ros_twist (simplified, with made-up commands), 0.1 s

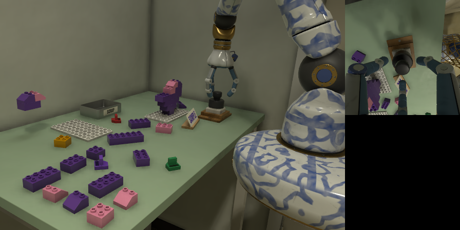R 372 -284 95, 0 -1 -100, -66 75 -1, 70, tips 0 -43 147, 37 21 147, -37 22 147. Base. Camera 113 745 323, 37 -88 -30, -92 -40 5

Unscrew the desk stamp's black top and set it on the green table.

twist: {linear: {x: 0.005, y: 0.000, z: -0.102}, angular: {x: 0.00, y: 0.00, z: 0.00}}
gripper: {position: 0.070}
thumb: {thumb_x: 0.000, thumb_y: 0.000, thumb_z: 0.000}
index: {index_x: 0.000, index_y: 0.000, index_z: 0.000}
middle: {middle_x: 0.000, middle_y: 0.000, middle_z: 0.000}
cmd_vel: {linear: {x: 0.000, y: 0.000}, angular: {z: 0.00}}
